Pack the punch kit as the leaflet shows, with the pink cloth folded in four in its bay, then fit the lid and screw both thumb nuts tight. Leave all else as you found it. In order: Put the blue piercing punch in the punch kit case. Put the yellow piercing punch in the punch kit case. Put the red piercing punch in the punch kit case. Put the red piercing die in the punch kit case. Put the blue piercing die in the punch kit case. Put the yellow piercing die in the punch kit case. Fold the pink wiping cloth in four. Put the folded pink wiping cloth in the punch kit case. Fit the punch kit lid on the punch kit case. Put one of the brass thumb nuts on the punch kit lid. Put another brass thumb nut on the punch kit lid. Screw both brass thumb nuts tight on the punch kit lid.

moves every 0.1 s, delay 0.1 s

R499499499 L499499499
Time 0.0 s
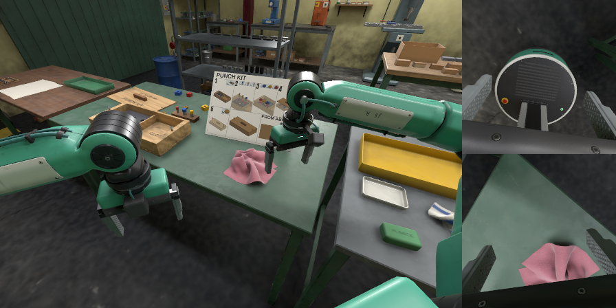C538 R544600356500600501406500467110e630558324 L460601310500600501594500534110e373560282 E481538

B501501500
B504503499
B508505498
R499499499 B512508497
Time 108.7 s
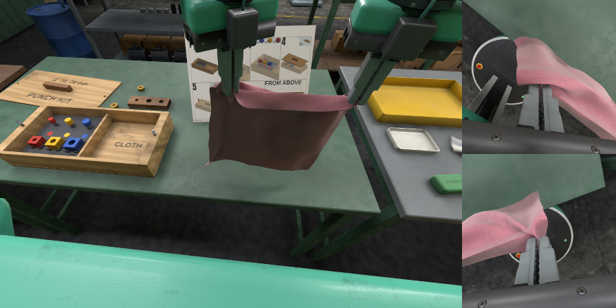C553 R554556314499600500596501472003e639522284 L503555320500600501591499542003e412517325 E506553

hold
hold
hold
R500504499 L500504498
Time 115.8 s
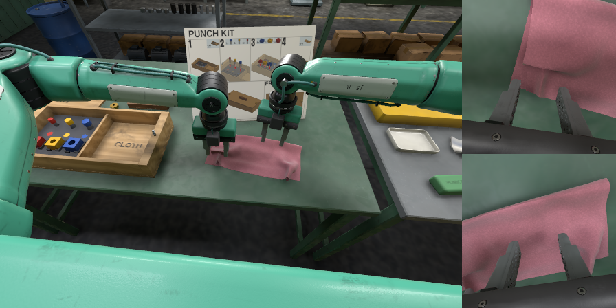C553 R533622353498600491596499471046e613555315 L495625339500600501599500489044e404557332 E506553

R484501510499496501500 L541489478505507499500
R493501503 L546491481506508499500
L544495489505507499503
L533498497504505499500
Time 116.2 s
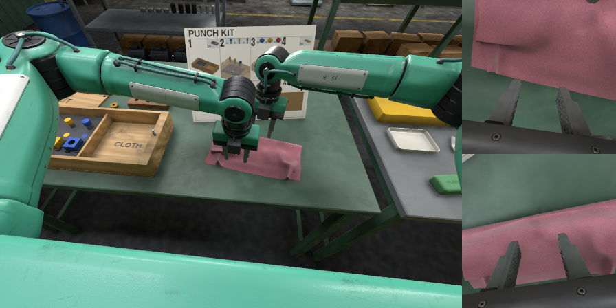C553 R527622358497599488597500475046e608555318 L512621332502600509598500479044e422553337 E506553

L521500502502503500500
L510500501501502500500
L503500500
hold
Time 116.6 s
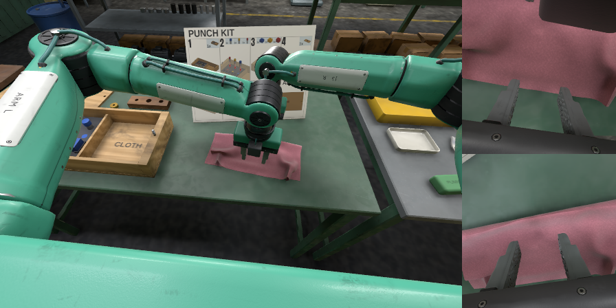C553 R528622358497599489597500475046e608555318 L520621333503599511597500475047e428554338 E506553

hold
hold
R499504500 L499505499
R498511500 L498511499500499499500
R497517500500499500500 L497517500e498508500
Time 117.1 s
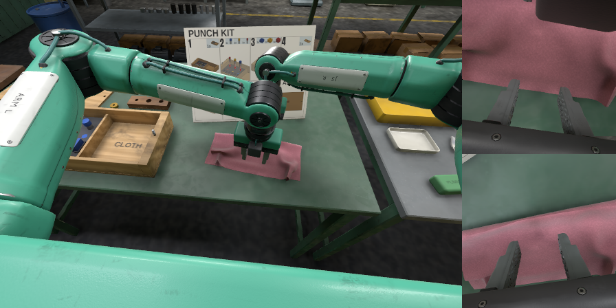C553 R527624358497599489597500475046e608557318 L520623333503599512597500475047e427555338 E506553

R497519500 L497519500500499500500
R498518499 L498517500
R499514499500500501500 L499514499
R500510500 L500510499
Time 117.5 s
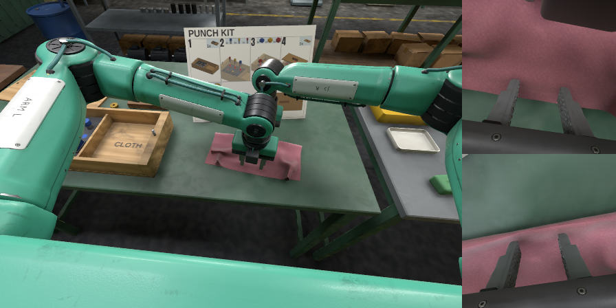C553 R526632358497599488597500476046e607561318 L519631333503599511597500476047e427559338 E506553

R500506499500500500500 L500506499
R500504499 L500503499
L499502499500500500497
hold
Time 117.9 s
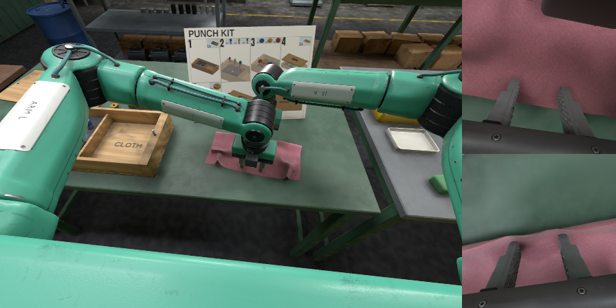C553 R527634359497599489597501476045e607562319 L520633333503599512597500476046e428560339 E506553

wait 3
R500502499
R500501499500500500490 L500502499500500500490
R500501499500500500490 L500502499500500500490
R500501499500500500490 L499502499500500500490
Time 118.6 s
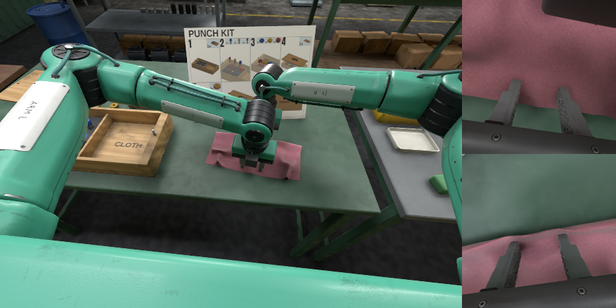C553 R527633359497599489597501476037e607562319 L520633333503599512597499476036e428560339 E506553

R500501498500500500490 L499502499500500500490
R500501498500500500490 L499502499500500500490
R500501499500500500490 L500502499500500500490
R499501499500500500491 L500502499500500500490
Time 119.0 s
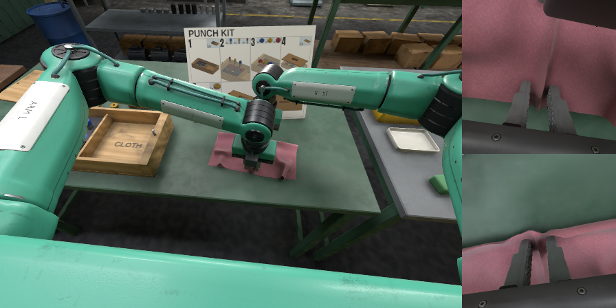C553 R527634359497599489597501476016e607562319 L519633333504599512597499476015e428560339 E506553

R499501499500500500492 L499502499500500500493
L499502499500500500494
R500501499499500500495
hold
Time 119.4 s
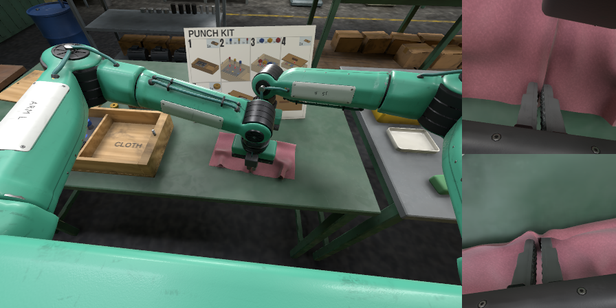C553 R527634359497599489597501476007e607562319 L519633333504599512597499476006e427560339 E506553

hold
hold
L499502499500500500490
hold
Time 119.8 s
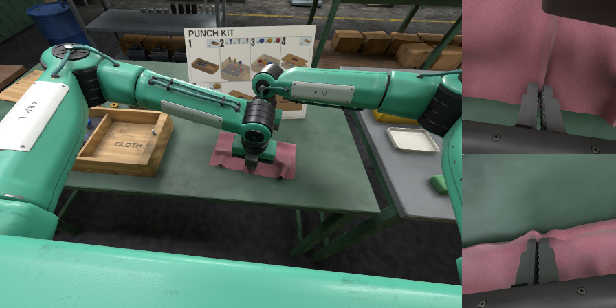C553 R527634359496599488597501476002e607562319 L519633333504599512597499476005e427560339 E506553

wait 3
R500499499 L499500499
R500496499 L499497499
R500490499500499500500 L500490499
R500482499 L500482499
R500474499 L500473498
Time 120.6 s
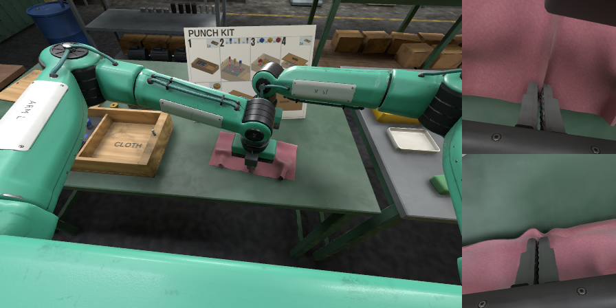C553 R527631358497599488597500476002e607560318 L519630333504599512597499476005e427558338 E506553

R500468500e499482500 L500467499
R500462500 L500461499500499501500
R499458499 L499458499e500474497
R498456497500499499500 L498456497
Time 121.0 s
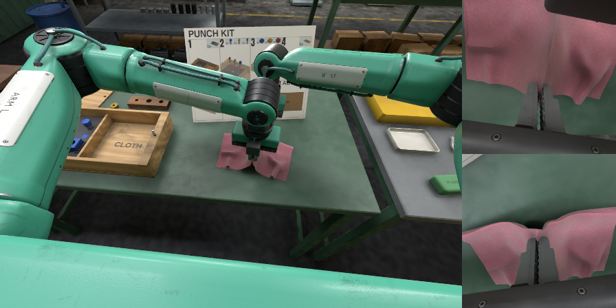C553 R527619358496599488597501476002e608554318 L519618333503599512597500477005e427552338 E506553

R496455495 L497455494499499500500
R493456492500498500500 L495456491499498500500
R491458489500497500500 L493458489500498500500
R489459487500497500500 L491460486500497500500
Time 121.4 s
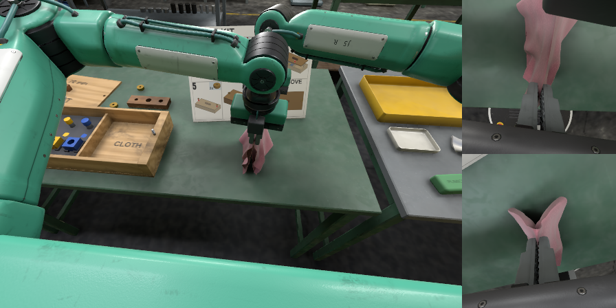C553 R524597356497599488598500479002e606541317 L518596330503599512598500479005e424538335 E506553

R487460485500497500500e491477499 L490460484500496500500e492476493
R485459484500496500500 L489459483500496500500
R485460483500496500500 L489460482500496500500
R486461484500496500500 L489462483500497500500
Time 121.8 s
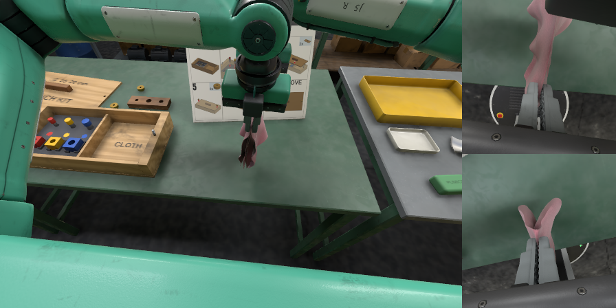C553 R518580350498599488599500484002e602532316 L513579324503599512599499484005e420528332 E506553

R488463485500496500500 L490463485499497501500
R489469487500497500500 L491468486499497501500
R491475489500498500500 L493474489500497500500
R494482492 L495483492
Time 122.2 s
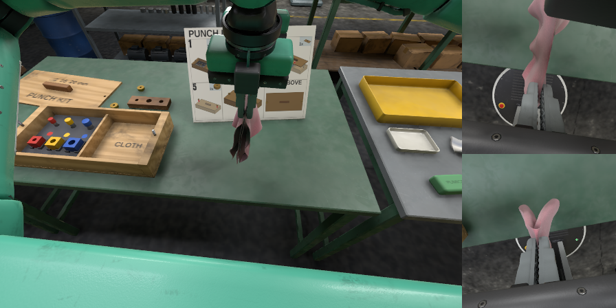C553 R513565344498599488599500489002e598525315 L509564317502599512599500489005e418520328 E506553

R496489495500499500500 L498489495500499500500
R498495497 L500495497
L500498498
hold
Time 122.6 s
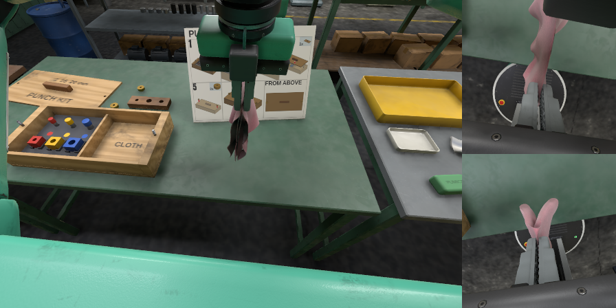C553 R512561342499599488599500490002e597523315 L508560316502599512600499490005e418519327 E506553

hold
hold
hold
hold
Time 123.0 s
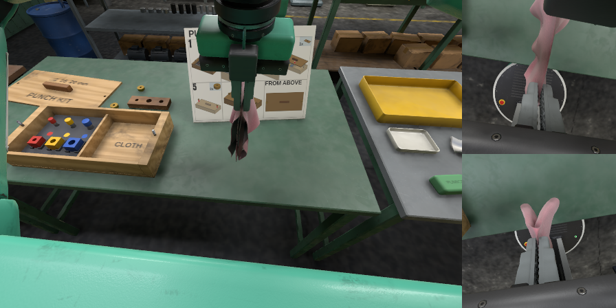C553 R512561342499599488599500490002e597523315 L508560316502599512599499490005e417519327 E506553

hold
hold
B501504500
B503513500
B505523500
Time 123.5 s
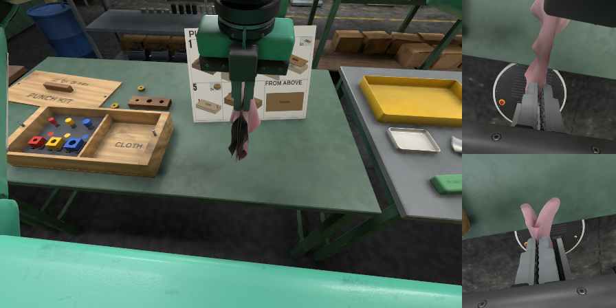C553 R511561342498599488599501490002e596523315 L508560316501599512600500490005e416519328 E506553

B507533500
B508542500
B510550500
B512556500
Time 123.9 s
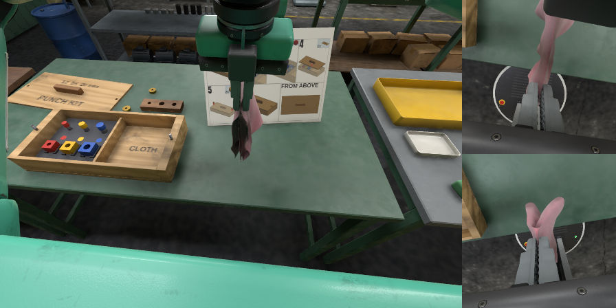C553 R511561342498599488599500490002e596523315 L508560316502599512600500490005e417519327 E506553

B513561500
B513564500
B513565500
B513564500
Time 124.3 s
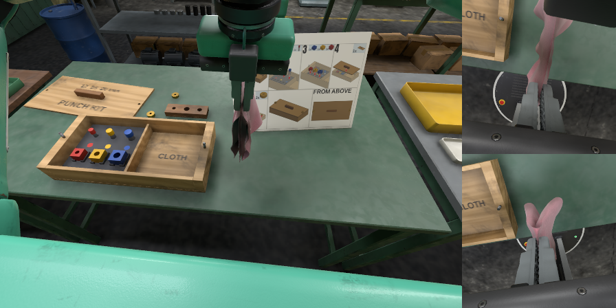C553 R512561342498599488599500490002e600523314 L508560316502599512600500490005e421519326 E506553

B513563500
R501499499 B512558500
B511552501
B509544501
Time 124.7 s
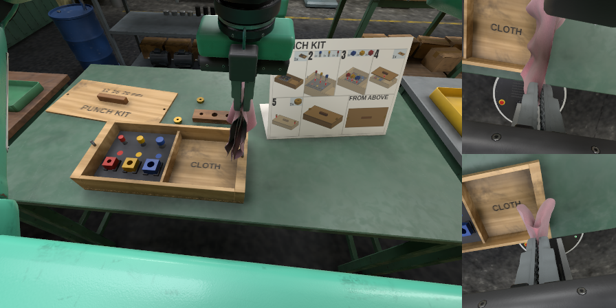C553 R512561342499599488599500490002e598523315 L508560316502599512599499490005e418519327 E506553

B507536500
B506527500
B504516500
B501506500
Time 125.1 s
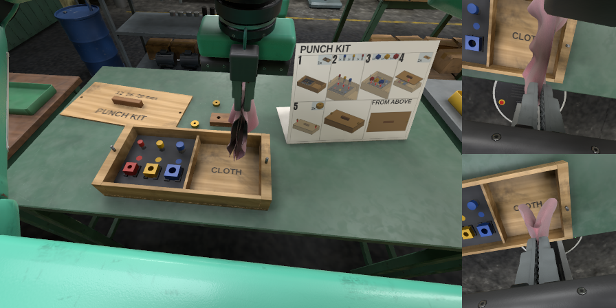C553 R512561342499599488599500490002e598523315 L509560316502599512599499490005e419519327 E506553

hold
hold
hold
hold
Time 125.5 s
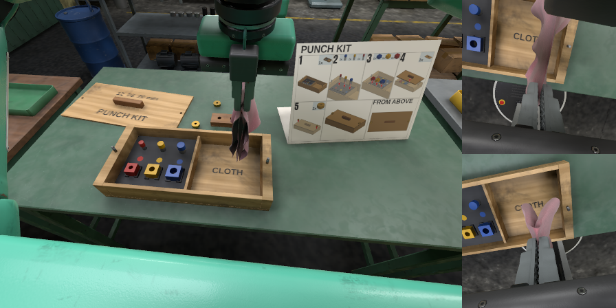C553 R512561342498599488599500490002e597523315 L508560316502599512599500490005e417519327 E506553

hold
hold
hold
hold
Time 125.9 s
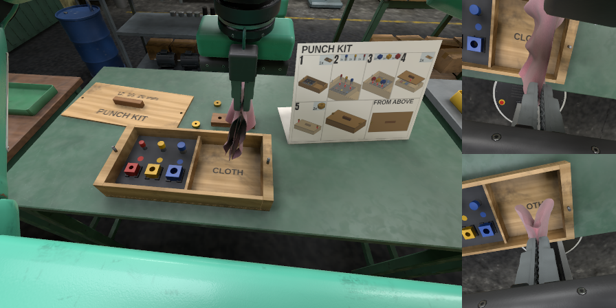C553 R512561342499599488599500490002e597523315 L508560316502599512600499490005e417519327 E506553

hold
hold
hold
hold
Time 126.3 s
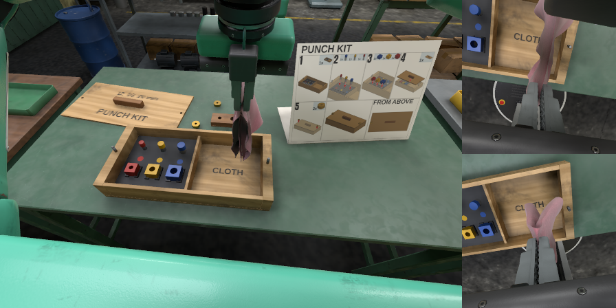C553 R512561342499599488599500490002e597523315 L508560316502599512599499490005e418519327 E506553

hold
hold
hold
hold
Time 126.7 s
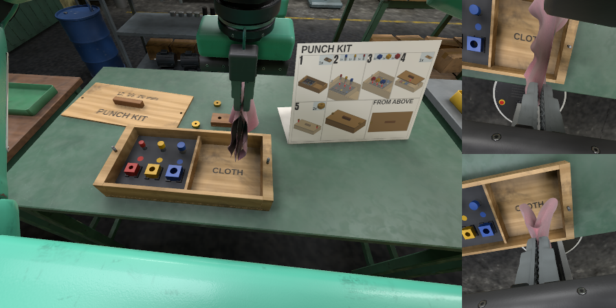C553 R512561342499599488599500490002e597523315 L508560316502599512599500490005e417519327 E506553

hold
hold
hold
hold
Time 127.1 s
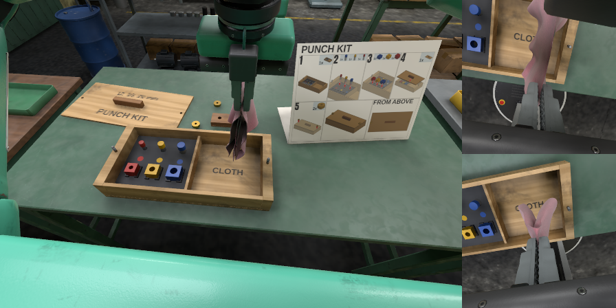C553 R512561342499599488599500490002e597523315 L508560316502599512599500490005e417519327 E506553

hold
hold
hold
hold
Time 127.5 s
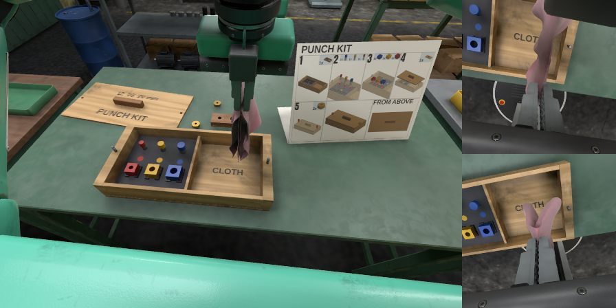C553 R512561342499599488599500490002e597523315 L508560316502599512599500490005e417519327 E506553

hold
hold
hold
hold
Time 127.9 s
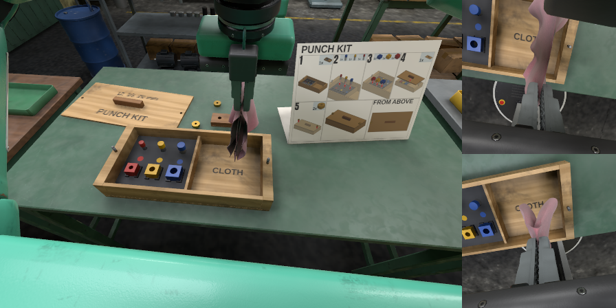C553 R512561342499599488599500490002e597523315 L508560316502599512599500490005e417519327 E506553

hold
hold
R500506499 L500506499
R499513498 L500513498
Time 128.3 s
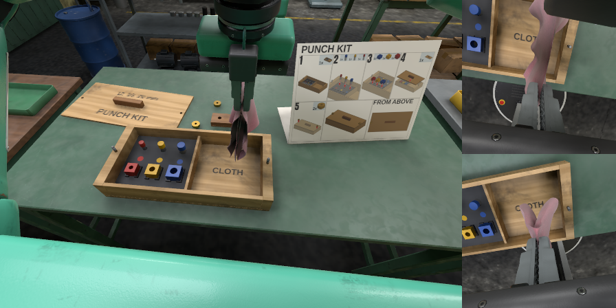C553 R512562342499599488599500490002e597524315 L508561316502599512599500490005e417519327 E506553

R499523498 L499523498
R499531498 L499531497
R500534497 L500535497
R502533497 L502533497
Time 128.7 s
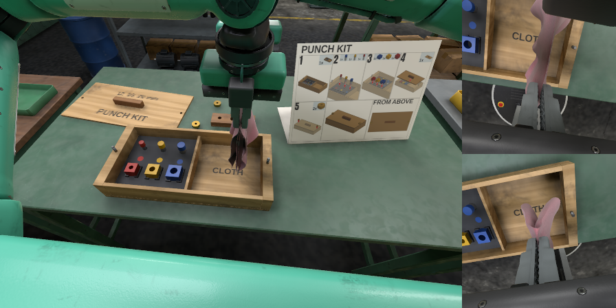C553 R511573342499599488599500490002e598528316 L508572315502599512599500490005e417524329 E506553

R507529497 L507529497
R512524497 L512524497
R519517497 L519517497
R524511497 L524512497
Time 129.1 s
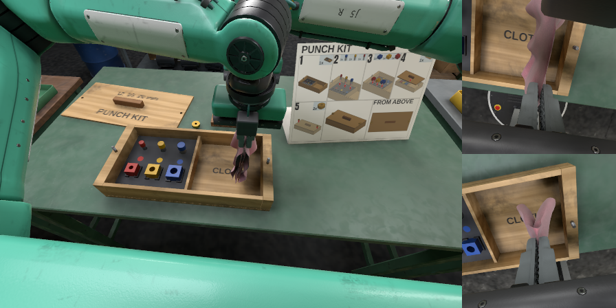C553 R515585341499599488599500490002e602535317 L512584315502599512600500490005e421530332 E506553

R526509496 L526509496
R526509496 L525509496e527500503
R520510497 L520510497500500500500e521503503
R513511498 L513511497e515507503
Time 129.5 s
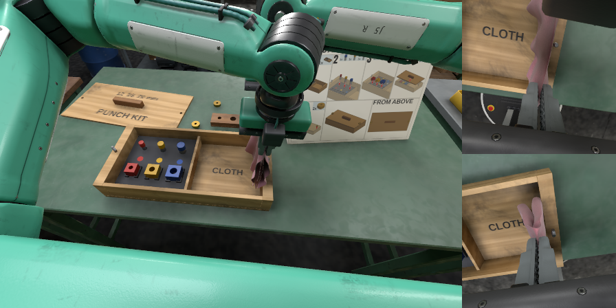C553 R526590340498599488599500490002e612538313 L522589314501599512599500490005e432531335 E506553

R504512499 L504513499e505509503
R495512500 L495512500
R487511500 L487510500
R482508501 L481508500
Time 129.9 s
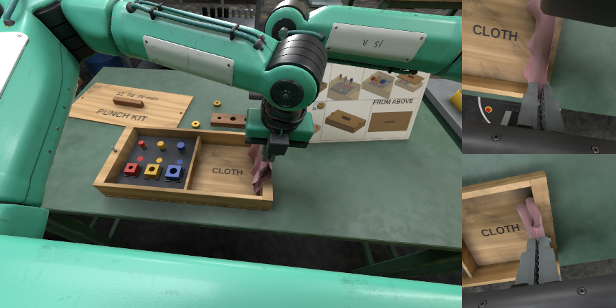C553 R526596340499599488599500490002e613542314 L523595314501599512599500490005e434535336 E506553

R479507501 L479508501
R478508501 L479508501
R479511501500500499500 L479511501500500499500
R480514501500500498500 L480514501500500498500
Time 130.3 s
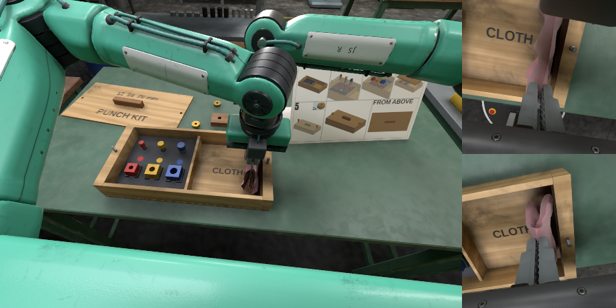C553 R517600341499599488599499490002e605544318 L514600315502599512599499490005e424538335 E506553

R480517501501499497500 L480516501500500498500
R480518500501499497500 L479518501500500498500
R479519501500500498500 L479519501500500497500
R478520501500500498500 L479520500499500497500
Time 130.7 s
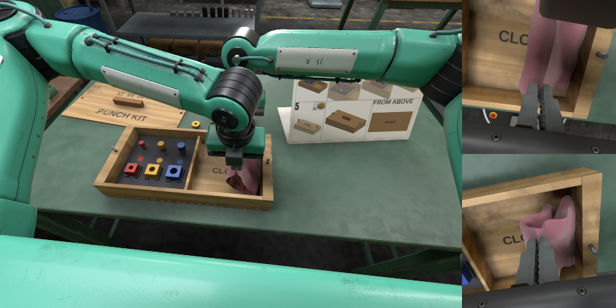C553 R509607341503599488599495491002e597546321 L506607315505599512599496490005e416543334 E506553

R478521501500500497500 L479521501499500497500e470515492
R479520501500500497500 L479521501500500497500
R481519500500500498500 L480519501500500498500
R482518500500500499500 L481518500500500498500
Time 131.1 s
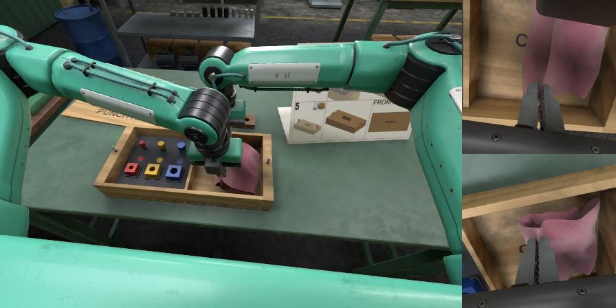C553 R499618343508599487599491491002e583551325 L496617316510599511599491489005e401551330 E506553

R484518501500500499500 L484517500
R485517501 L486517501500500499500
R487516500501499499500 L487516501
R488515499500500499510 L487515500500500499510
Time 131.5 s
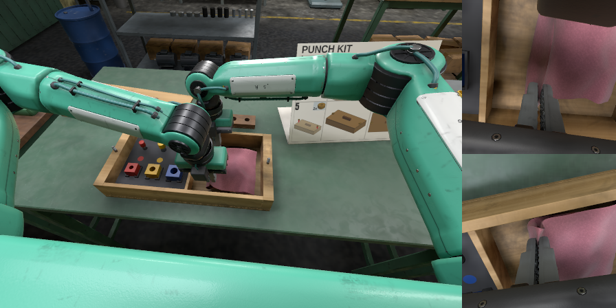C553 R492626343510599487599489491002e575556327 L489625317512599511599489489005e392557326 E506553

R490512500500500499505 L489512499500500499503
R492508500500500500512 L493509500500500499510
R496504500500500500500 L497504500
L499501500
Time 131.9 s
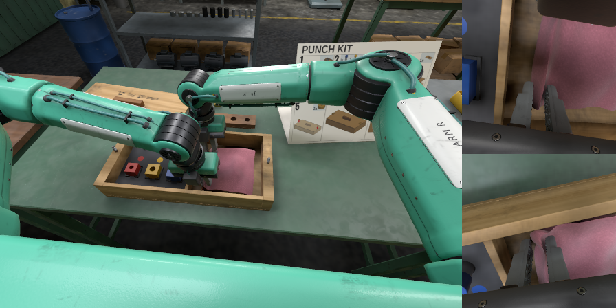C553 R489630344511599487599488491020e571558327 L485629317514599511599488489020e388560323 E506553

hold
R501500499501500500510 L501499499500499500511
hold
hold
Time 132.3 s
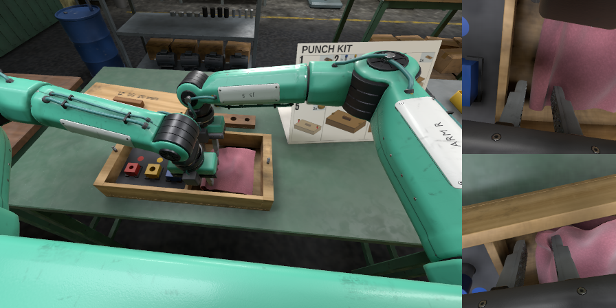C553 R488630344511599487599488491030e570558327 L485629317514599511599488490031e387560323 E506553

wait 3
R500494499500500501500 L500494499500501502500
R501488499500500503500 L500488499501501503500
R504481499500500504500 L503482499501500504500e510483506
R508478499500500505500 L508479498500500505500
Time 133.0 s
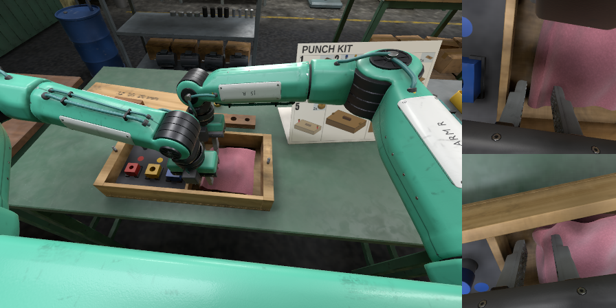C553 R488628344509599487599490491030e572557327 L485627317511599511599490489031e388558324 E506553

R520482499500501505500 L520482497501500505500
R532489499500501504500 L532489495501500504500
R540492499500500504500 L541493495500500503500
R543496498500500503500 L543496494500500503500e554494518
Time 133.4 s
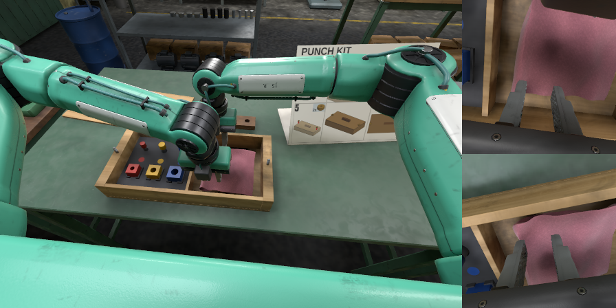C553 R499622344502599487599497490030e589555325 L495621316504599512599497489031e407553333 E506553

R538503498500500502500e538502489 L537503494501500503500
R530509497500500501500 L529509495
R519514498 L519515497
R511520498500500500500 L511520498500500500500
